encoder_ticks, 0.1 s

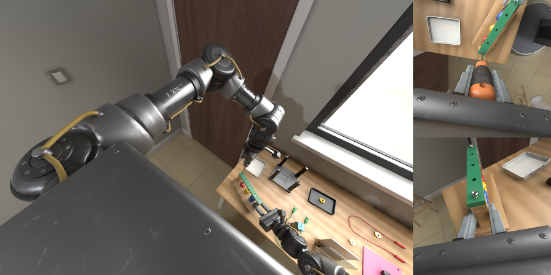R joints 39 32 -116 82 29 -1 -130, 412 -73 73, 43 77 -47, 87 -49 0, 24. L joints 94 5 -122 94 -58 3 -101, 494 70 270, -1 0 -100, -99 16 0, 32. Torso joints 940. Base. Camera 111 44 870, 50 36 -79, 59 -81 0
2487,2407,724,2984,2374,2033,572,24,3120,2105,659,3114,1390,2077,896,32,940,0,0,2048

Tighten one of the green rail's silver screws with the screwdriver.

2486,2405,724,2980,2373,2034,573,18,3087,2123,713,3106,1338,2048,1248,0,942,0,0,2048
